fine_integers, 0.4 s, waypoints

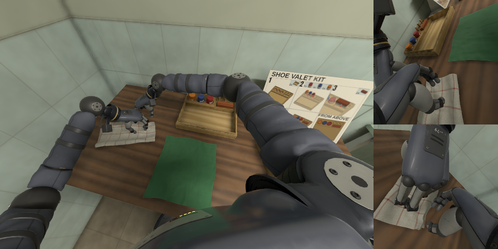R 625 1 75, -1 0 -100, 41 91 0, 35, tips 15 22 125, 24 72 125, 6 71 125, -10 40 66, -21 39 60. L 543 51 77, 0 0 -100, -14 99 0, 34, tips 15 -22 124, 24 -72 125, 6 -72 125, -10 -40 66, -21 -39 60. Base. Head -22 52. Camera 120 -28 580, 57 -23 -79, -38 -92 0
62534,97,7514,-6519,-30637,7,3450,1495,2197,12484,2388,7163,12513,625,7131,12510,-1003,3988,6580,-2115,3947,5968,54317,5070,7727,-2203,31319,-12,3431,1510,-2225,12430,2373,-7152,12496,615,-7160,12508,-983,-4010,6602,-2133,-3940,5968,0,0,0,-3898,9073

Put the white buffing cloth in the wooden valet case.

62610,260,6919,-4170,-31103,10,3440,1470,2153,12437,2359,7163,12519,670,7121,12514,-1009,3977,6569,-2126,3952,5939,52626,2907,7028,-31,31367,3,3423,1483,-2175,12415,2375,-7145,12498,627,-7227,12509,-995,-4078,6565,-2115,-3941,5980,-22,0,-2,-3888,9073
